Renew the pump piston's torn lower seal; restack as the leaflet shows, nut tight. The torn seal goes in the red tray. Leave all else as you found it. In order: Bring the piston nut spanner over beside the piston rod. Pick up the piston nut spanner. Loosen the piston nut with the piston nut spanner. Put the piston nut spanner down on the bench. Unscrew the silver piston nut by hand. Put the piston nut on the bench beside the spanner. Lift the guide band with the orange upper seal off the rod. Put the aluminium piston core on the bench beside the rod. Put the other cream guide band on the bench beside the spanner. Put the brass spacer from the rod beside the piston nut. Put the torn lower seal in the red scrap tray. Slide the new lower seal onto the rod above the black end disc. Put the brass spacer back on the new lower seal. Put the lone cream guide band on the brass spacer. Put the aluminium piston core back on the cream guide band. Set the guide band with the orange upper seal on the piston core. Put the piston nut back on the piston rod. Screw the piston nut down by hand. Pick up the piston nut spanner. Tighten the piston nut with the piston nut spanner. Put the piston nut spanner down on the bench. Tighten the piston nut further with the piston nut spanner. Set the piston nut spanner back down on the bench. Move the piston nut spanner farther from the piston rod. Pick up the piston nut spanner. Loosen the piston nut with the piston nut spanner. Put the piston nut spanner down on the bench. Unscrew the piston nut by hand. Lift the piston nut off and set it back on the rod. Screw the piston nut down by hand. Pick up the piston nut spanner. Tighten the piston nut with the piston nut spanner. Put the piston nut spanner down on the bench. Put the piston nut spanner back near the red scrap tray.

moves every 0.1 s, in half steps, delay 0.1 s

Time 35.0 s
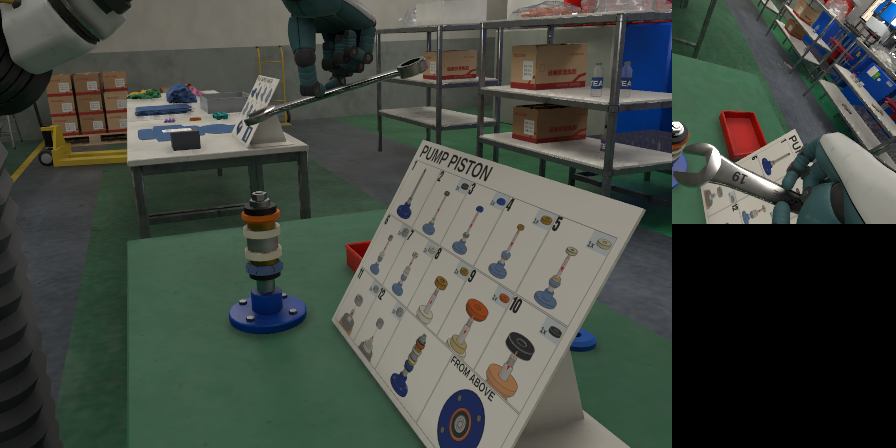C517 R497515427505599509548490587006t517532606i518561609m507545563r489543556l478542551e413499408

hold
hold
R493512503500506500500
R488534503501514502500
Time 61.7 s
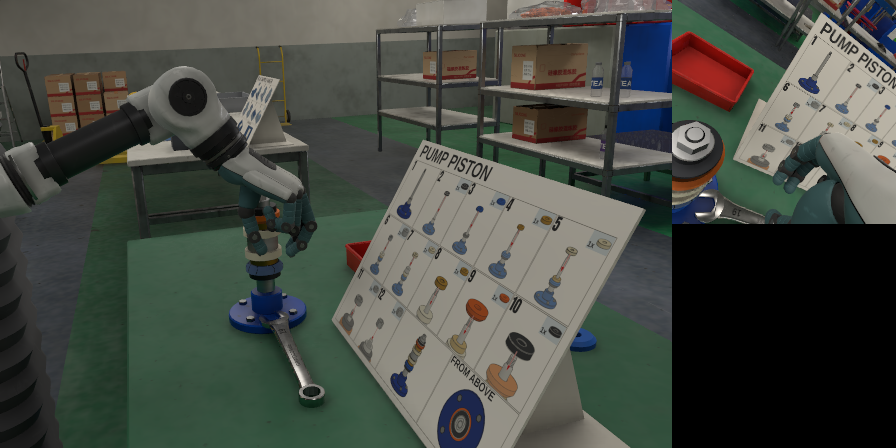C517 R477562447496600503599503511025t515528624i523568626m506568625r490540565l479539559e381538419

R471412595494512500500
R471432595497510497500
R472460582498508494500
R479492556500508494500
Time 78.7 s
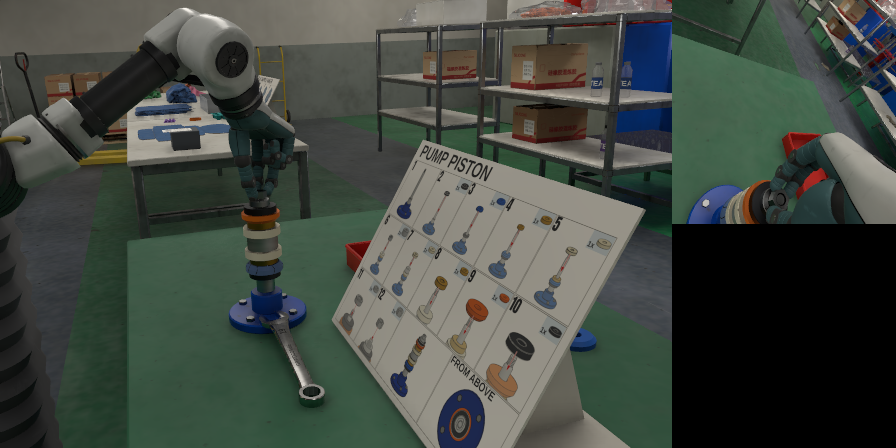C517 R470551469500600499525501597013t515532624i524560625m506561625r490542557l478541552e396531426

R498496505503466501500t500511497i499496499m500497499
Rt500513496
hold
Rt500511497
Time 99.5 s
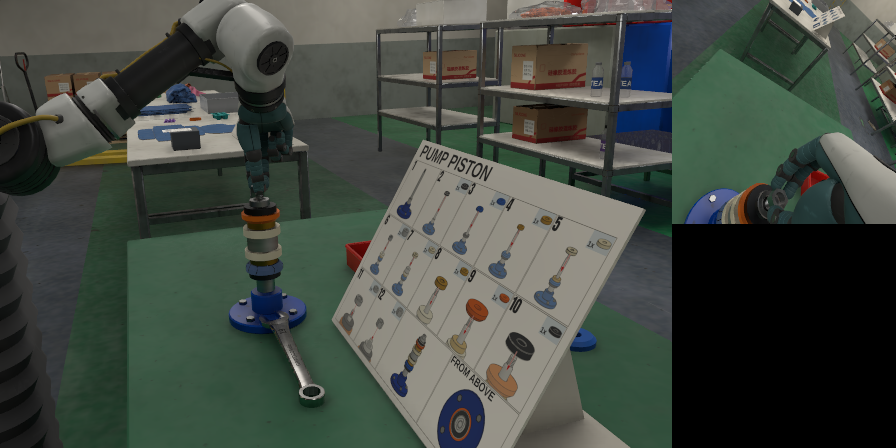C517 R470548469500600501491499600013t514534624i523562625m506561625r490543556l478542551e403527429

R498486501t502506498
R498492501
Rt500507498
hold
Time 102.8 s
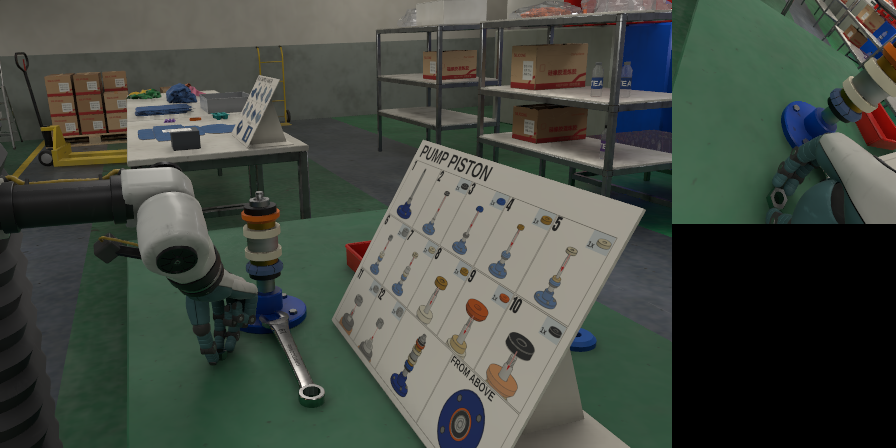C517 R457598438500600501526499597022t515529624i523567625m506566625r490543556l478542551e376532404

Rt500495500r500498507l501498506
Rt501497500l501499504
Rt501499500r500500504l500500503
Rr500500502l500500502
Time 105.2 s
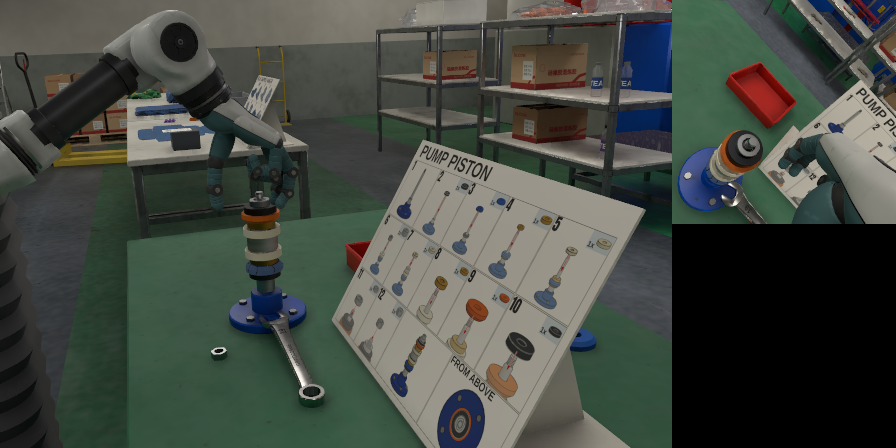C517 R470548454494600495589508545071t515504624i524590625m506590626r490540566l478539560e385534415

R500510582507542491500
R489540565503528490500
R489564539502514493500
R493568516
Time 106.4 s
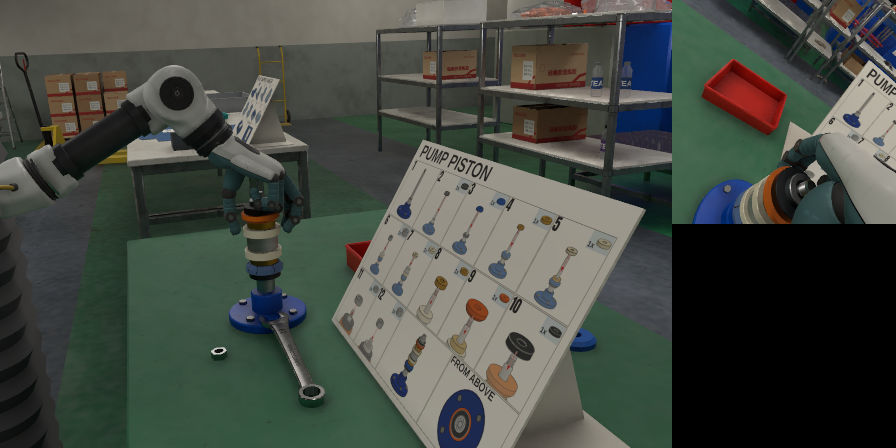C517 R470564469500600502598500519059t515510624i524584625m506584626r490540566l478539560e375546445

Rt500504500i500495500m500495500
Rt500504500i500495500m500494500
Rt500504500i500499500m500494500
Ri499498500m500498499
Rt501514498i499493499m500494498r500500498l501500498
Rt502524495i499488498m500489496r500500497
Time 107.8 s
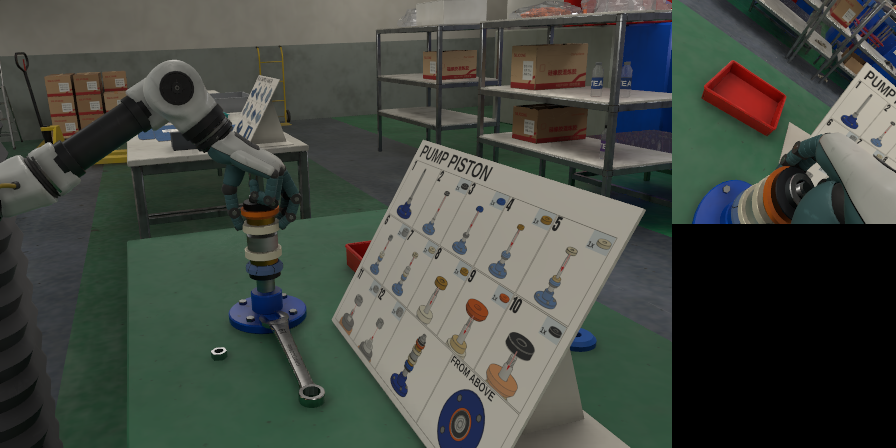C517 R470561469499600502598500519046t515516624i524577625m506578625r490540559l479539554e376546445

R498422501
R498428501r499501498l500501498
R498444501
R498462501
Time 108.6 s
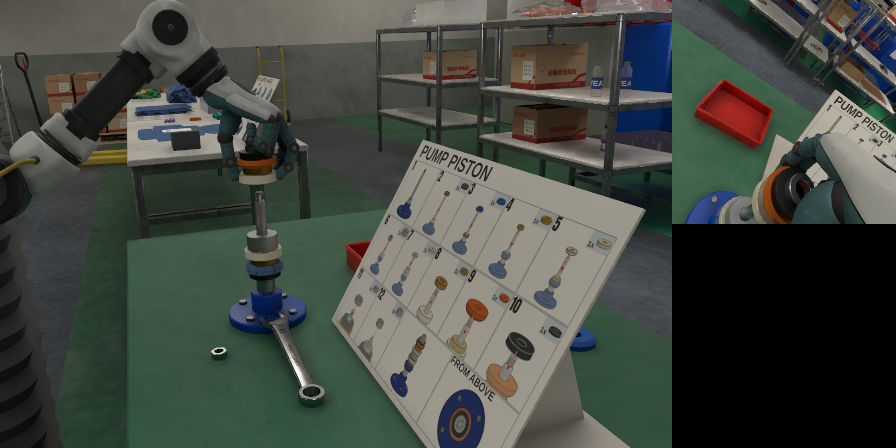C517 R470544469500600502598500519046t515516624i524577625m506578625r490543556l478542551e384542447

hold
hold
R494496517500490500500
R489500537500478500500
R478512564500458500500
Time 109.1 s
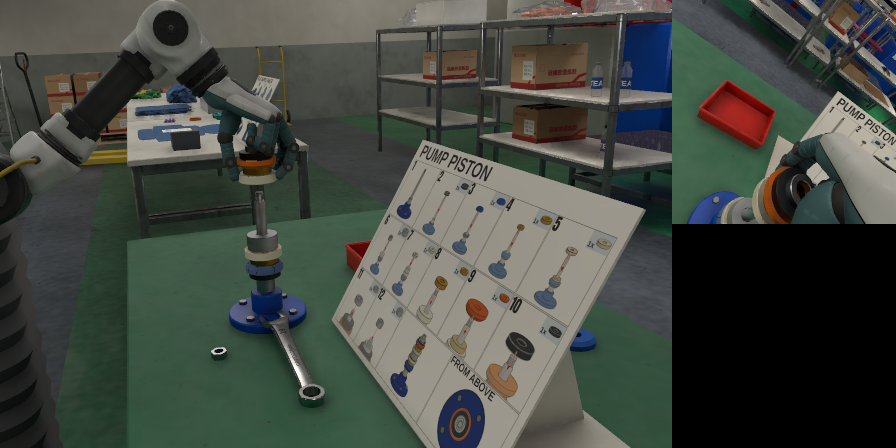C517 R470544471499600502597500523046t515516624i524577625m506578625r490543556l478542551e384542447

R468530583500442500500
R461556588501432502500
R461578582501434502500
R472598567502448499500
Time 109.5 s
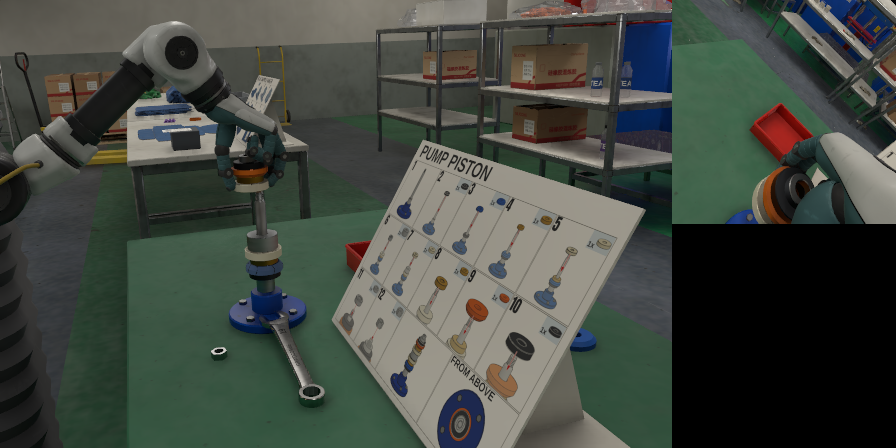C517 R464552486498600501582501557046t515516624i524577625m506578625r490543556l478542551e381543455

R485610560502460499500
R495616553500468500500
R500614549500472500500
R500610539500480500500
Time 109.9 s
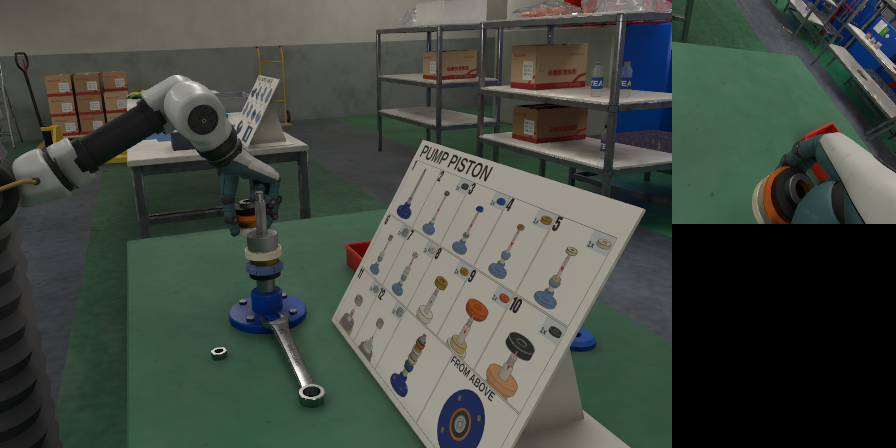C517 R462577498497600501561501579046t515516624i524577625m506578625r490543556l478542551e375545460

R500600528502486499500
R497582514
R498562505t502520496i498490498m500490497
R498538501t501507499i499497499m500496499
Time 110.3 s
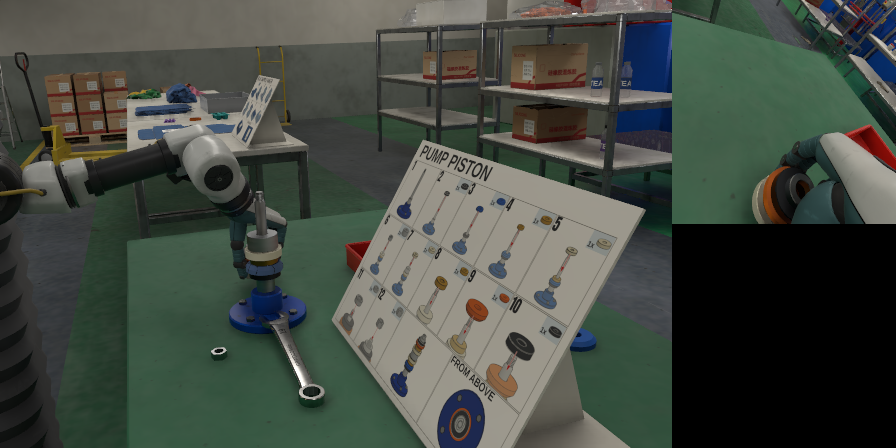C517 R462594502497600501556501583046t515516624i524577625m506578625r490543556l478542551e375545461

R498518501t500499500i500501500m500501500
Rt500497500i501503500m500503500
Rt500496500i501505500m500505500
Rt500488500i500512500m500513500r500498504l501498503
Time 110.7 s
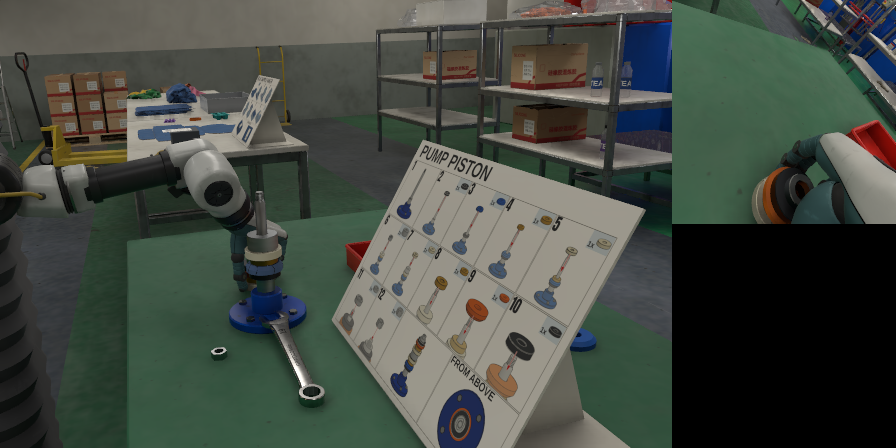C517 R462598502497600501556500583052t515513624i524580625m506580625r490543556l478542551e375545461

Rt500491500i499509500m500509500l500499503
Rr500498507l500499504
Rr500500504
Rt500501500r500500502
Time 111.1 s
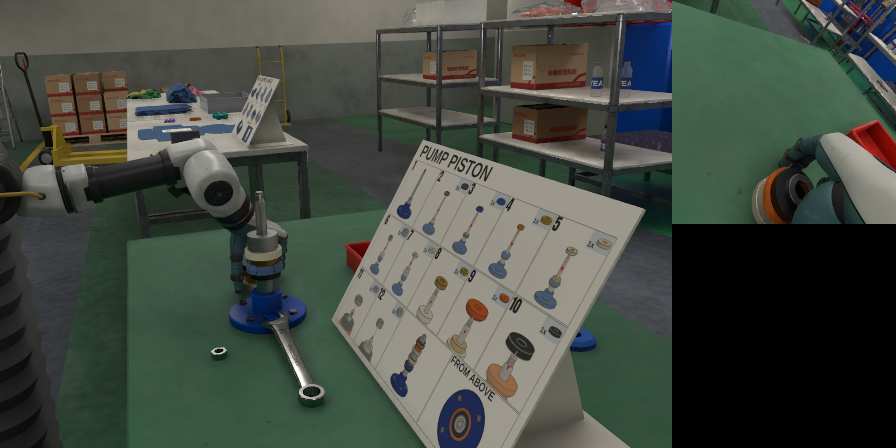C517 R462598502497600501556500583071t515503625i524589625m506590625r490541562l478541555e375545461

R498494501t500501500r500500502l500500502
R498486501
R498468501r500500502
R498444501r500500502l501500501
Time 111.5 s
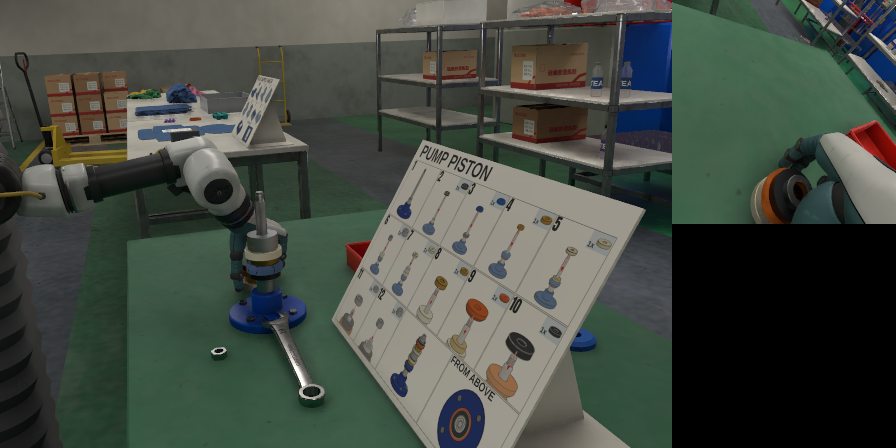C517 R462596502497600501556500583071t515504624i524589625m506590625r490541564l478540557e375545461

R499418498
R502402493500498500500
R506390483501496502500t500503500i500498500m500499500l500499502
R514386469502494506500t500511500i500494500m500495499r500500499l500499500
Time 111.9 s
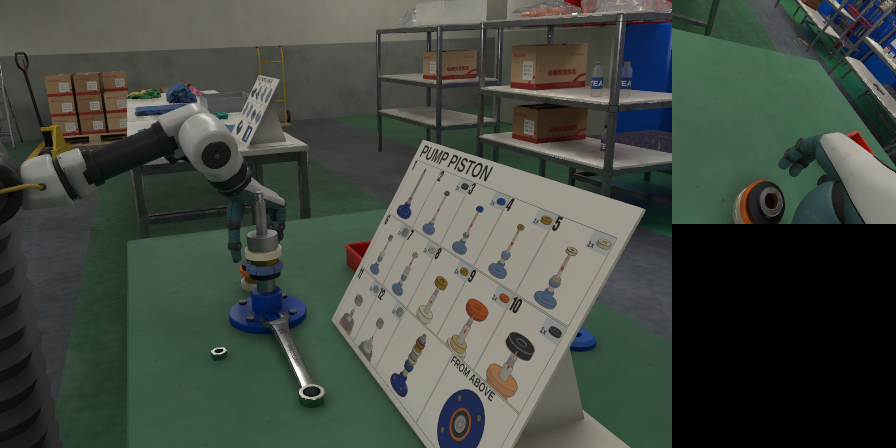C517 R462581501498600501556500583070t515504624i524589625m506590625r490541566l479540558e375545461

R519382454503492507500t500503500i500497500m500498500r500499500l500499501
R523378444504492509500t500512499i500492500m500493499r500500498l501500499
R525382439504490509500t500497500i500501500m500499500r500500501l501500501
R528388435502486510500t500496500i500502500
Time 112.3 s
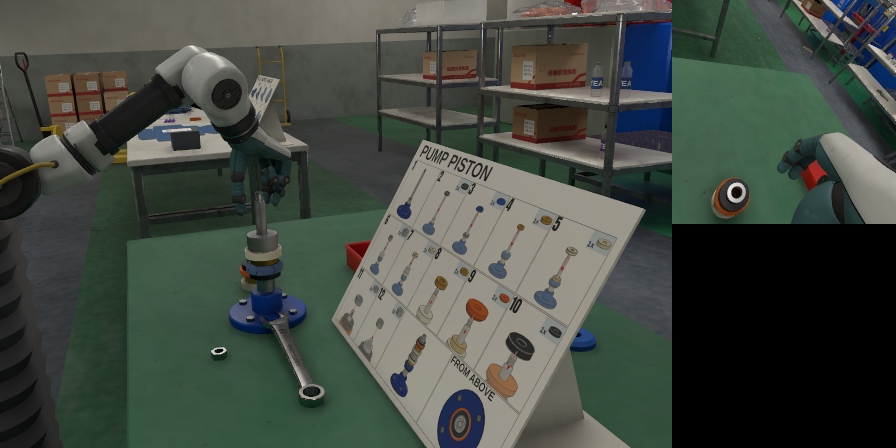C517 R466559492493600503552501586054t515514624i524582625m506584625r490540565l479539559e386541453

R527418427501480513500
R529454416501470513500
R523504416503466512500
R514548430507466508500
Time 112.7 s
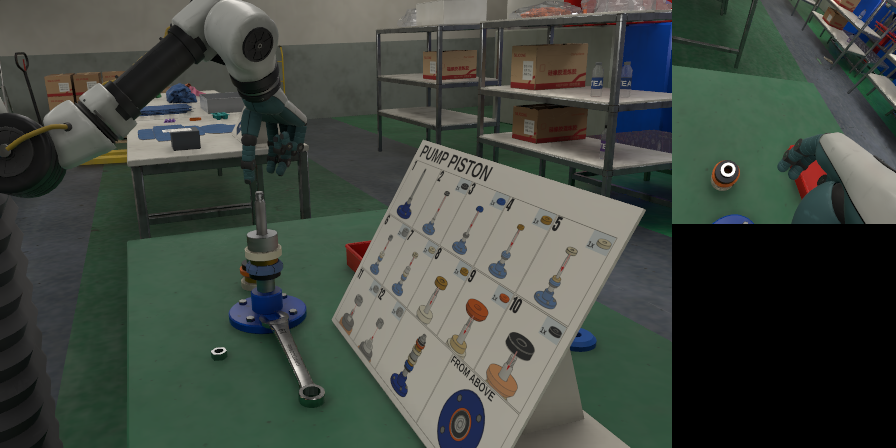C517 R472546477485599502537504593062t515508624i524586625m506585625r490540566l479539560e401530438

R497576454509474505500
R488584479507486502500
R485572495
R486558503
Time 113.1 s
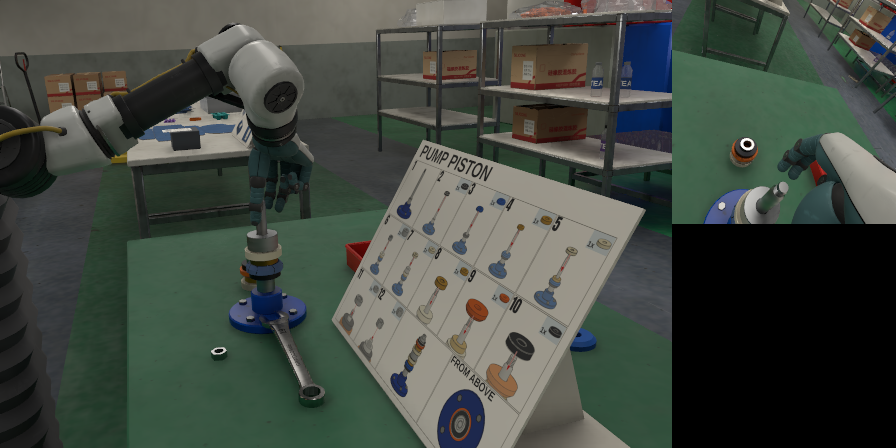C517 R472560469481598504523500597062t515508624i524586625m506585625r490540566l479539560e402528431

R491538504
R493524503
R496510501t500505500i500495500m500495500
R496502501
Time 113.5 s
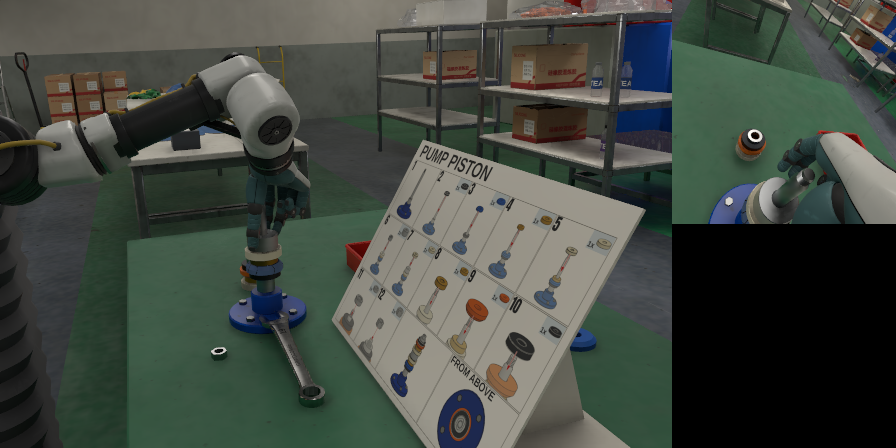C517 R471568469481598504523500597062t515508624i524585625m506585625r490540566l479539560e399530431

Rt500505500i500495500m500495500
Rt500504500i500495500m500495500
Rt500504500i500495500m500495500
Rt500504500i500495500m500496500
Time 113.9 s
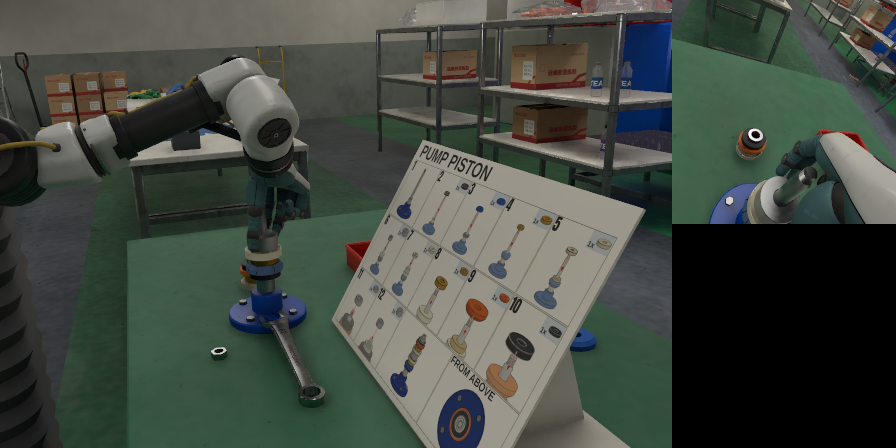C517 R470568469481598504523500597048t515514624i524578625m506578625r490540566l479539560e399531431

Rt500504500i500495500m500496500
Rt500504500i500495500m500496500
Rt500499500i501500500m500496500
Rt500505500i500498500m500499500
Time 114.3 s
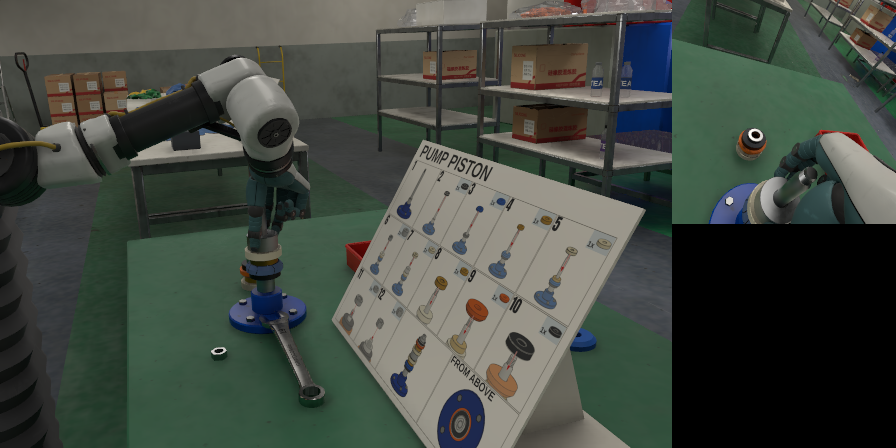C517 R470568469481598504523500597042t515517625i524574625m506573625r490540566l479539560e399531431

Rt501516497i499493499m500495498r500500497l500500498
Rt502525494i498489498m500490497
R496494501t502526493i499488497m500489496r500500497l500500497
R496490501t502526493i499485497m500486496r500500497
R496478501r500500497l501501498
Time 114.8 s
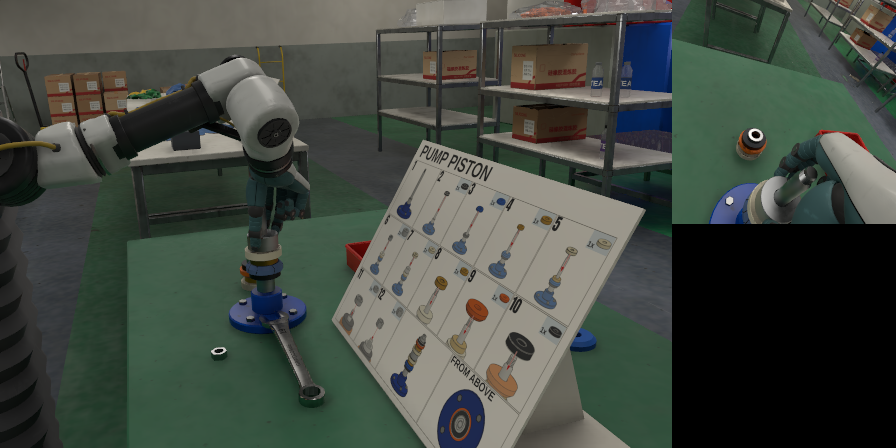C517 R470568469481598504523500597038t515520624i524573625m506574625r490540563l479539557e399531431

R498460501m499486496r500500497l501501498
R499440503r500500497l500501498
R498424501
R498418501i498487497r500501497l500500498
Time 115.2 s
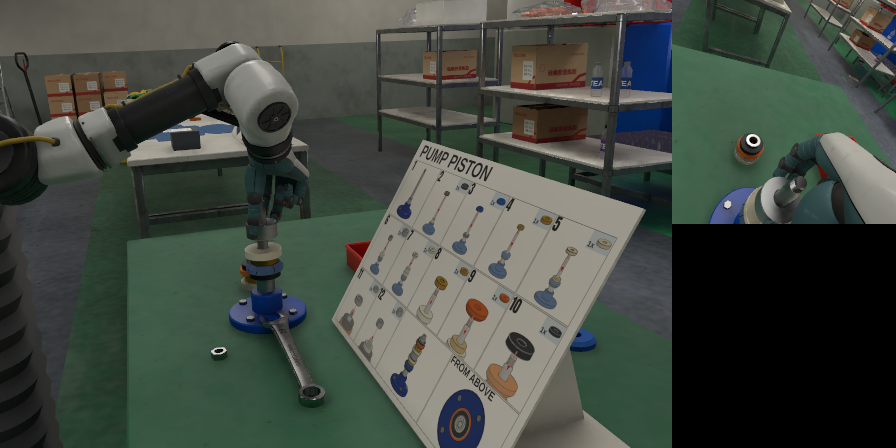C517 R470562469481598504523500597038t515520624i525572626m506573625r490540560l479540554e400530430

R498418501
R498430501m500487496l500501498
R498448501
R496470501t503526493r499501499l500501499
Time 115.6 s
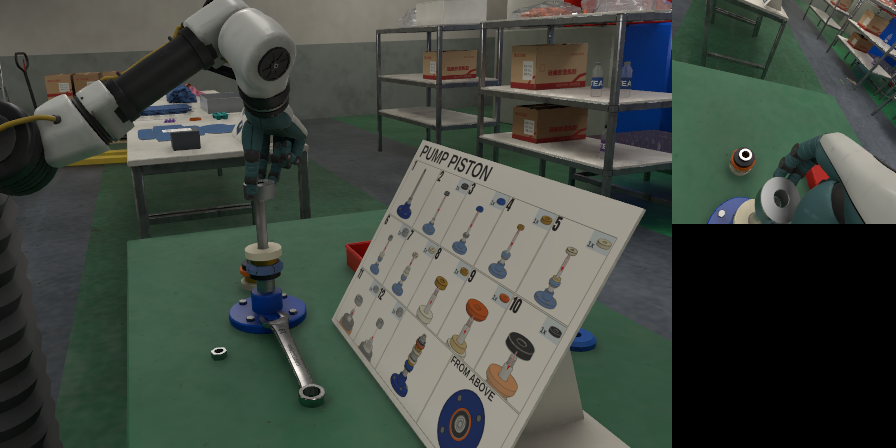C517 R471547469482598504523500597038t515520624i524572626m506573625r490541557l479541552e403526428

hold
R496494501
hold
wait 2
R488498513500504500500
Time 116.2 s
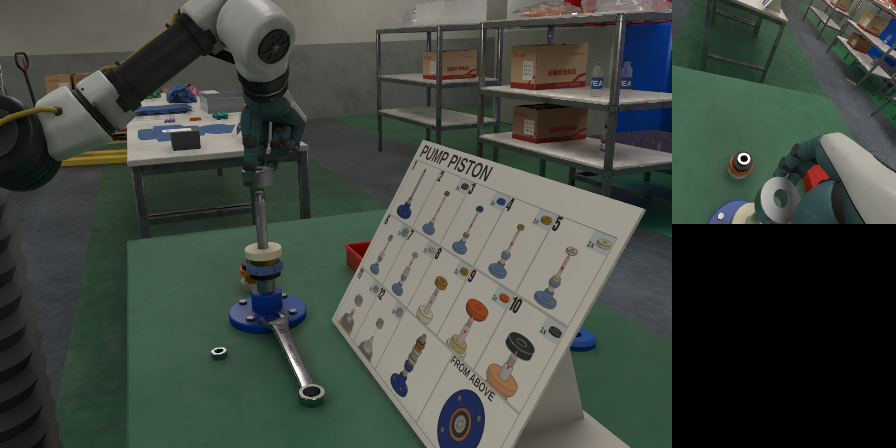C517 R470544469481598504523500597038t515520624i524572626m506573625r490542556l478542551e404525428

R474502527500508500500
R454516548500516500500
R438532556500522500500
R430560551500524500500
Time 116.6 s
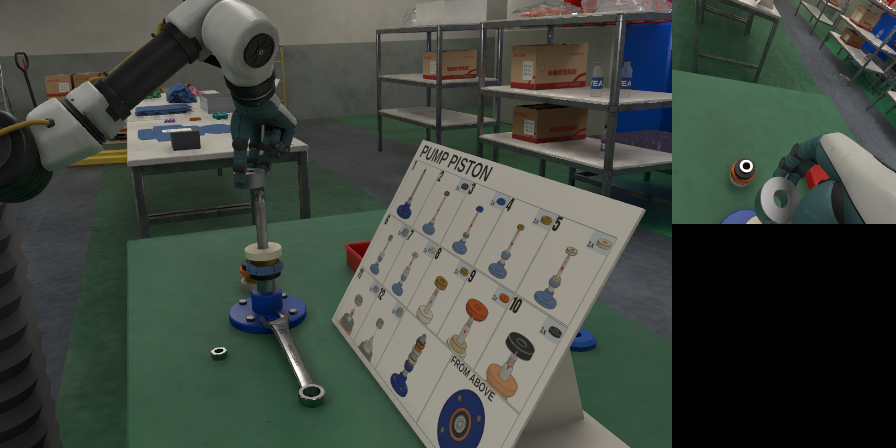C517 R465546475482598505530500595038t515520624i524572626m506573625r490542556l478542551e400529428

R431582538500522500500
R435600525500520500500
R434608519500520500500
R436610517500518500500
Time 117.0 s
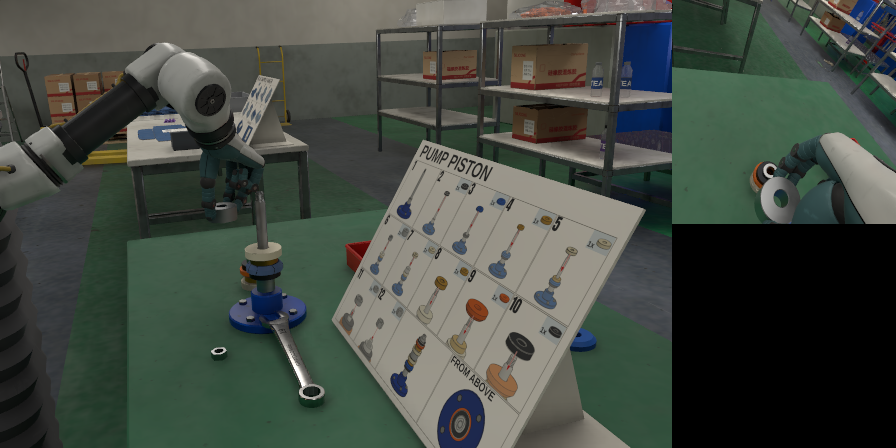C517 R452563482482598508544500590038t515520624i524572626m506573625r490542556l478542551e384541431

R440610517500516500500
R452606514500514500500
R466598511500510500500
R481582505
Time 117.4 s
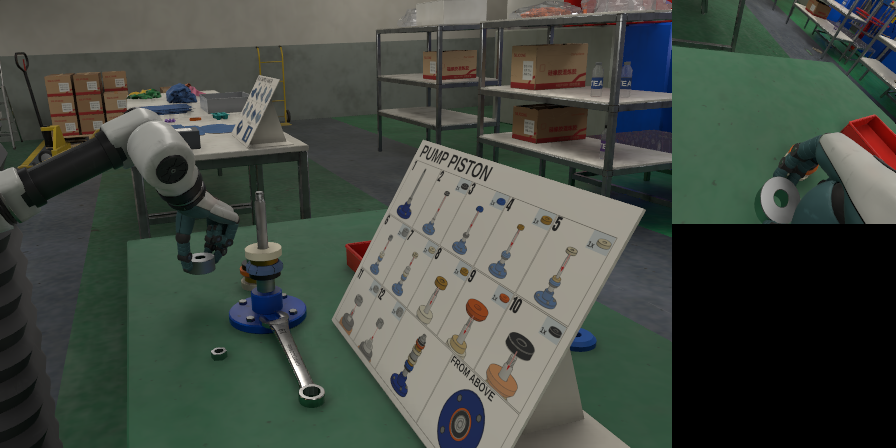C517 R442584485483598510554500584038t515520624i524572626m506573625r490542556l478542551e365548435

R493562503t502520495i498490497m500490497r500501499
R501536502t501507499i499497499m500497499r500501500
R501516502t500499500i500501500m500501500r500499500
Rt500497500i500503500m500503500r500499500
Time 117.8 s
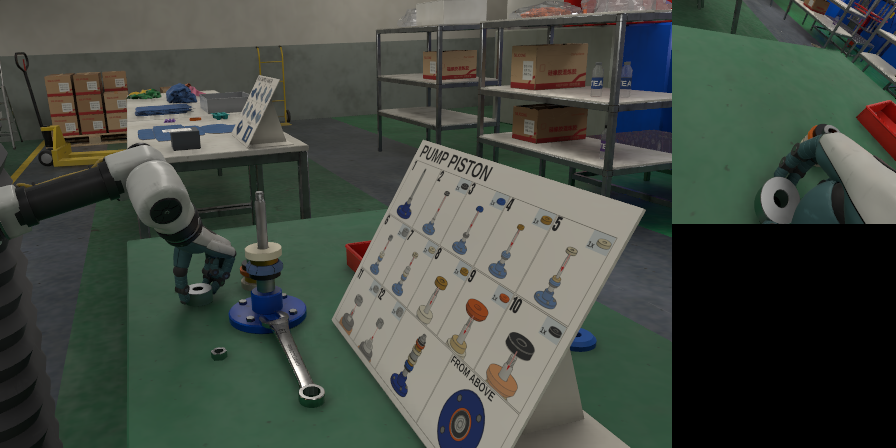C517 R440596485483598511554500584039t515519624i524573625m506574625r490542556l478542551e361549438

R498498501t500496500i500505500m500505500
Rt500488500i500513500m500513500r500500503l501498502
Rt500491500i500510500m500509500r500499504l500499503
Rt500495500r500499507l500498506
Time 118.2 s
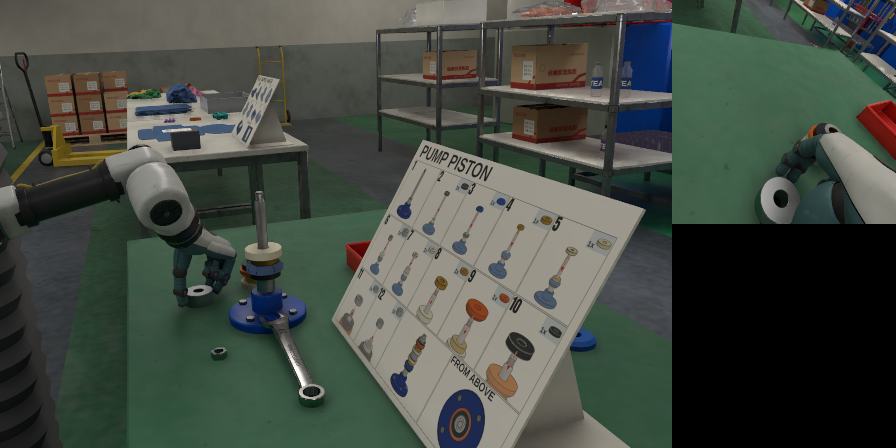C517 R440596485483598511554500584061t515508625i524585625m507585625r490541559l478540553e361549438

hold
Rr500500504l500500503
R499492503r500500502l501500502
R499486503r500500502
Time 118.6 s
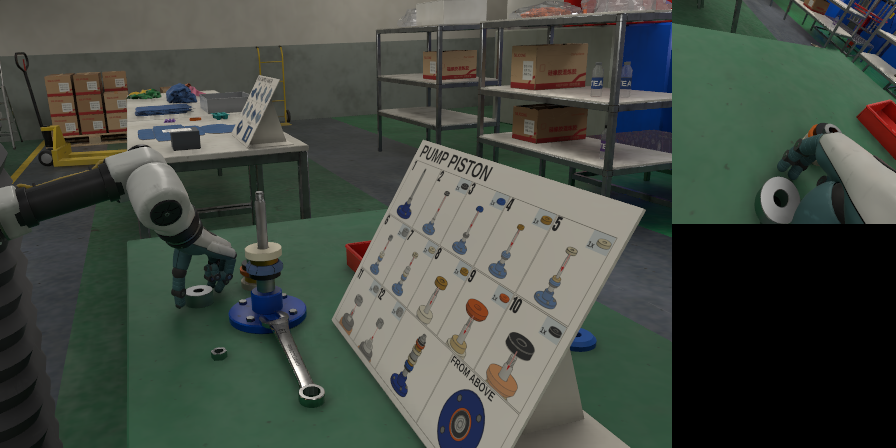C517 R440596485483598511554500584063t515508625i524586625m507585625r490540564l478540558e361549438

R501466502500502500500
R502442499500504500500l500500501
R508414499503514501500
R516392496508526503500
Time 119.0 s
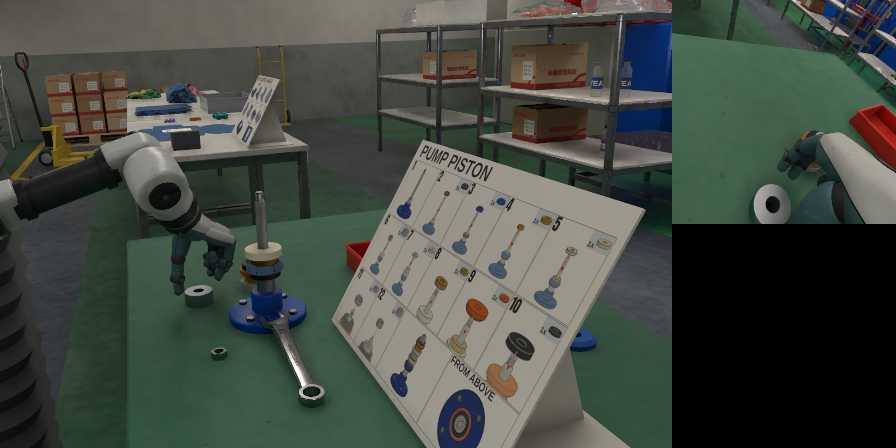C517 R441589485483598511556500583063t515508625i524586625m507585625r490540566l479539559e361549437

R525380492513540506500
R532372489517550506500
R535372486518556508500
R540376480518554508500
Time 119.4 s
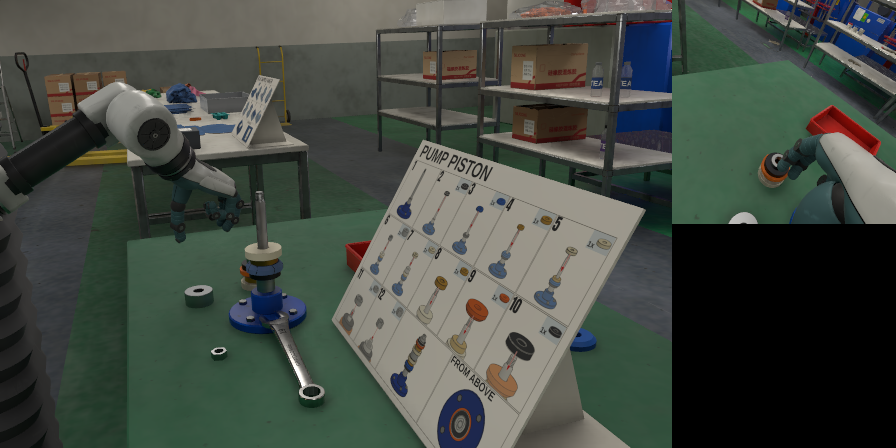C517 R446566484485596524577496564063t515508625i524586625m507585625r490540566l478539560e364547430

R546386465516550509500
R554402447515542511500
R561426431514538514500
R563460424513538512500
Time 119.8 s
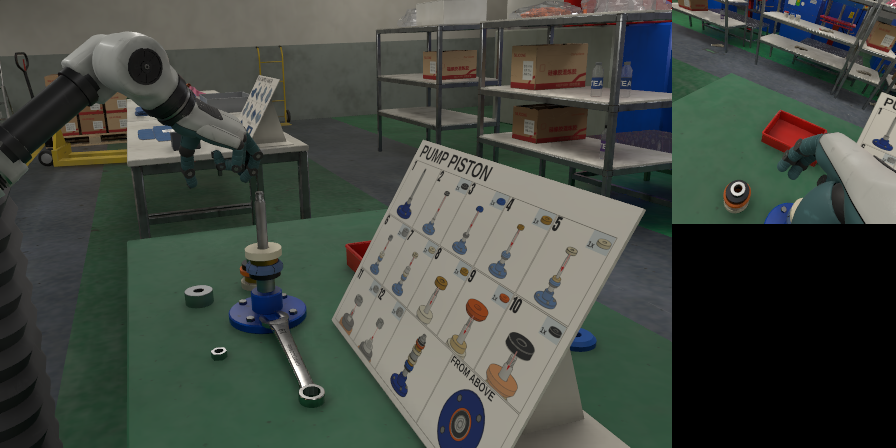C517 R457543474489591540594497534063t515508625i524586625m507585625r490540566l478539560e376536411

R556506424513540510500
R548550430510544505500
R536568443508540503500
R522556463504530500500
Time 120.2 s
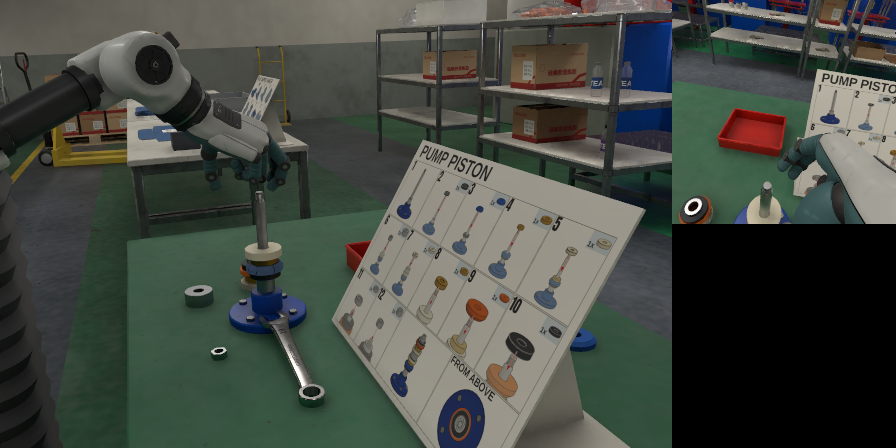C517 R467548461495588548600500509063t515508625i524586625m507585625r490540566l478539560e377529400

R512534480502518499500
R506514493
R502504499
hold
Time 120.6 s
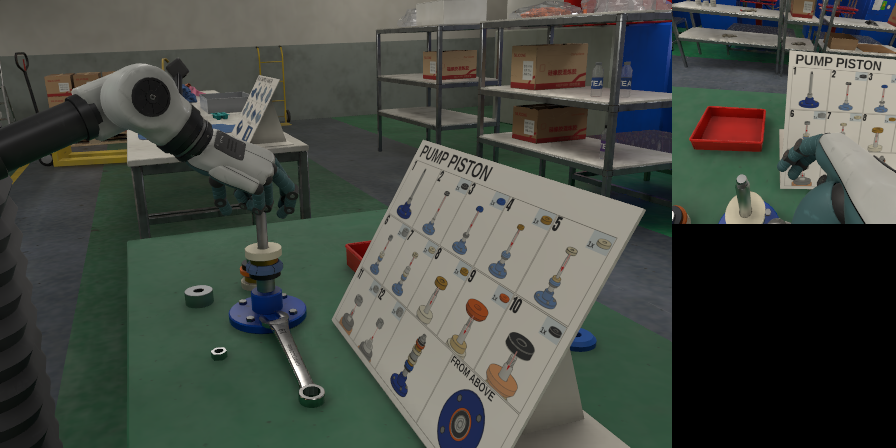C517 R470554457501587550600500498063t515508625i524586625m507585625r490540566l478539560e373531401

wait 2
Rt500498500i499503501m499495499
Rt500492501i496510501m498479490
Rt500485500i494515500m499465472
Rt500484498i493515497m501468458
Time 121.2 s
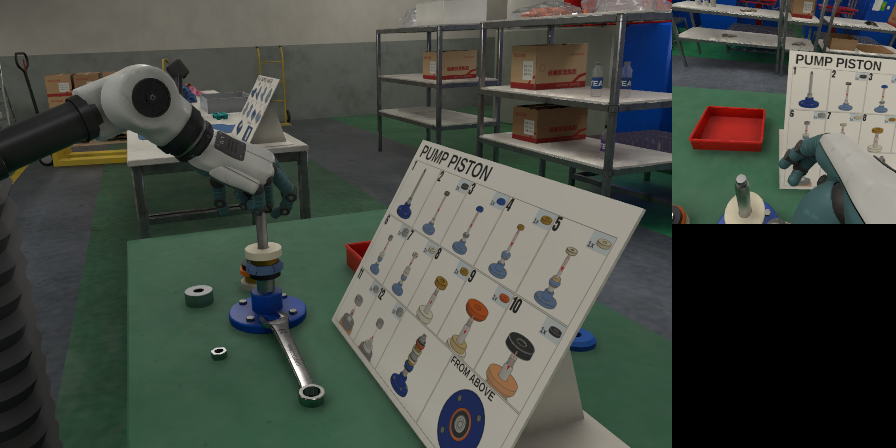C517 R470554457501587550600500498065t515499625i520597626m504561612r490540566l478539560e373532401

Rt500489498m502482467
hold
Rm500498493
Rm500500494
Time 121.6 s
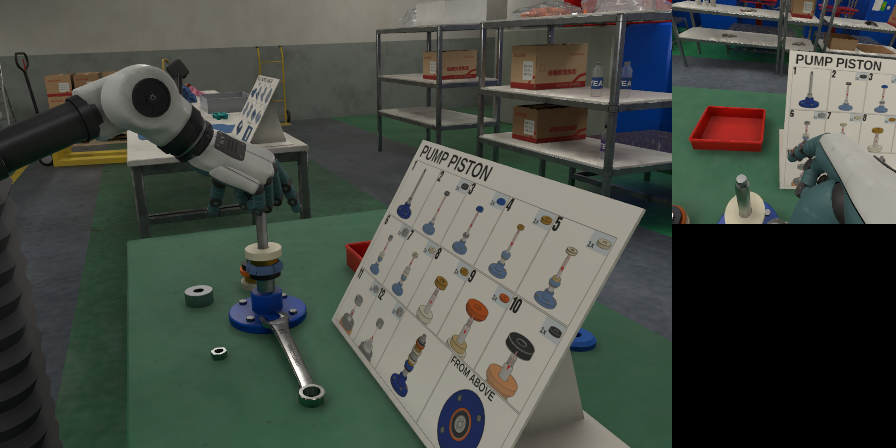C517 R470554457501587550600500499072t515488623i516606623m506544579r490540566l478539560e373532401

Rm500500496
hold
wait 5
R498502505t500512502i499485502
R499510509t500515502i499481502
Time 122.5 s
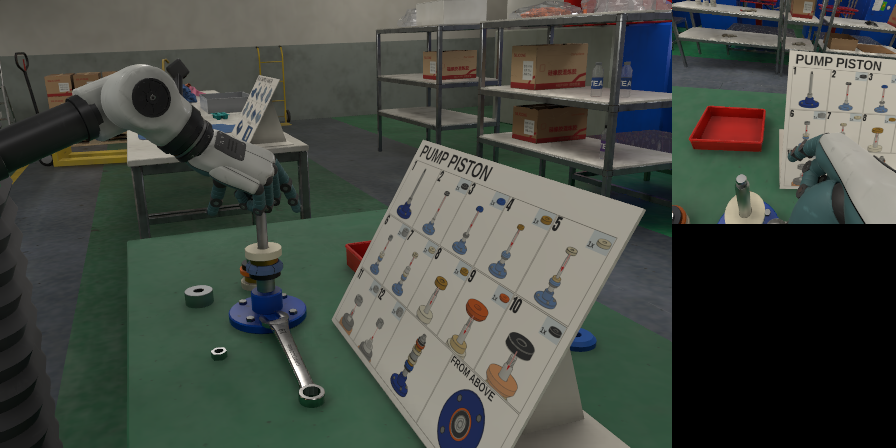C517 R470554457501587550600500499072t515488623i516606623m506543574r490540566l478539560e373532401

R498524518t500513501
R501536525500502500500i500495500
R501544530
R500546532t500502498
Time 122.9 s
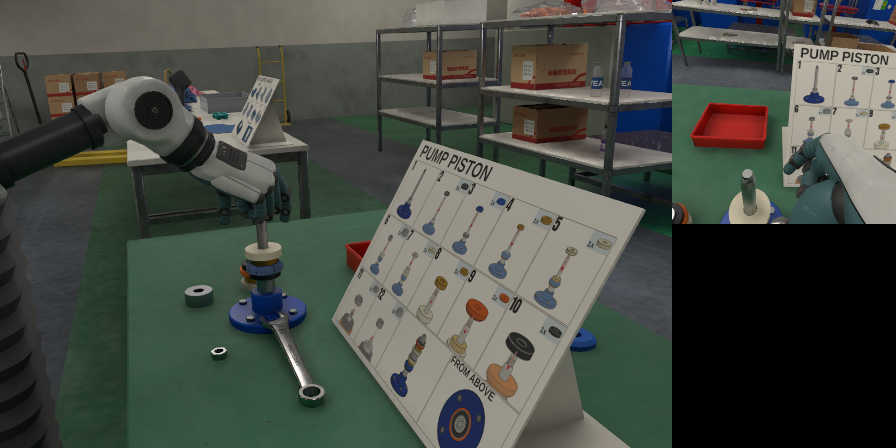C517 R470559460501587550600500498046t515504626i515587625m506543574r490540566l478539560e371536406

R499546530t500501500i501493500m500500499l501500499
R498544529t500502500i501500500m501500500l501500500
R501536523i500502500m501500500
R499528520m500500501
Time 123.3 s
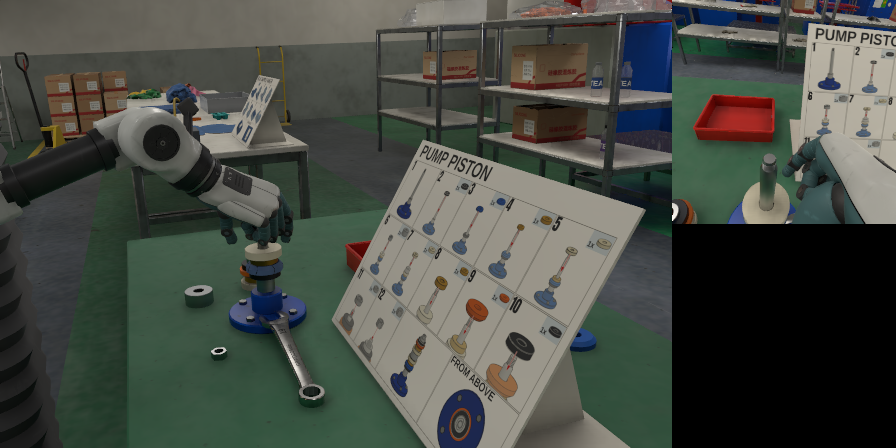C517 R470569466501587550600500498043t515506625i515585625m507543574r490540566l479539559e369543420

R499518513m499500500
R499510509
R500502504
hold
